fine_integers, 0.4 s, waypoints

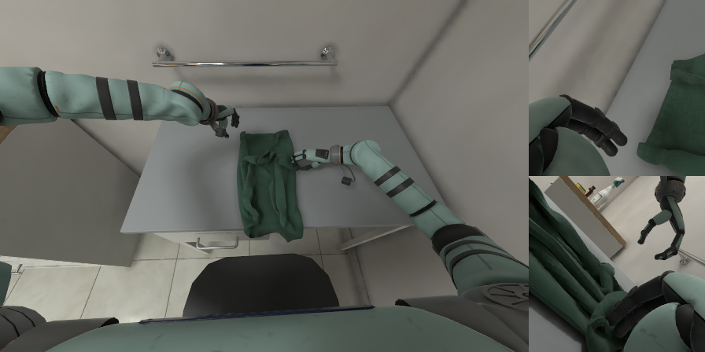R 479 -146 213, 14 45 -88, 27 84 47, 27, tips 13 19 104, 18 59 105, 4 58 106. L 562 80 313, 8 -5 -100, -86 50 -9, 36, tips 13 -15 104, 18 -64 105, 4 -64 105. Base. Head -3 52. Camera 138 -4 732, 50 -3 -86, -5 -100 1
47904,-14641,21308,4669,29419,7391,2697,1288,1916,10439,1754,5925,10537,380,5820,10566,56247,7993,31344,-15446,26848,-1225,3590,1290,-1510,10430,1794,-6362,10503,370,-6357,10496,0,0,0,-519,9002

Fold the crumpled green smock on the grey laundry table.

47908,-14665,21313,4667,29407,7405,1302,1295,2526,10441,1753,5122,10540,381,4847,10569,56218,7992,31376,-15440,26842,-1229,3585,1281,-1522,10431,1796,-6359,10497,365,-6320,10498,1,1,-3,-522,9002
